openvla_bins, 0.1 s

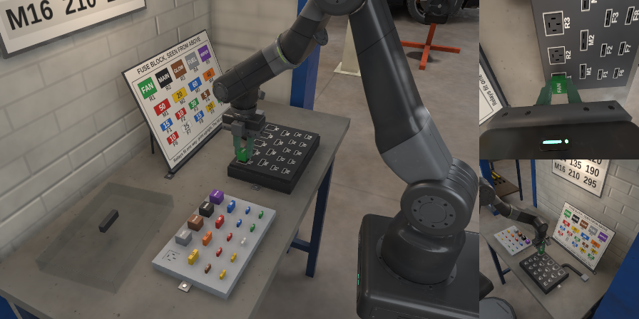R 11 -22 1069, 1 82 58, 90 25 -36, 27. Base. Camera 653, -1 -82 -58

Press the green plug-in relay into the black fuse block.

128 132 131 128 128 128 0 128 128 128
